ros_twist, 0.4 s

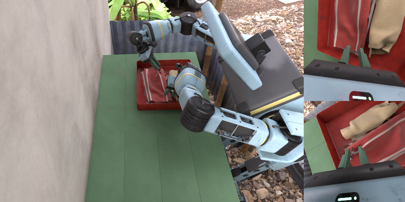R 486 -367 73, -58 17 -80, 26 97 1, 26. L 442 -147 68, 38 -25 -89, -92 1 -40, 26. Base. Camera 583 736 974, -4 -68 -73, -100 6 0

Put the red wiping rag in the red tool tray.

right_twist: {linear: {x: 0.009, y: -0.023, z: 0.065}, angular: {x: -0.02, y: -0.02, z: -0.05}}
right_gripper: {position: 0.026}
left_twist: {linear: {x: -0.016, y: 0.017, z: 0.063}, angular: {x: 0.00, y: 0.02, z: 0.00}}
left_gripper: {position: 0.026}
cmd_vel: {linear: {x: 0.000, y: 0.000}, angular: {z: 0.000}}
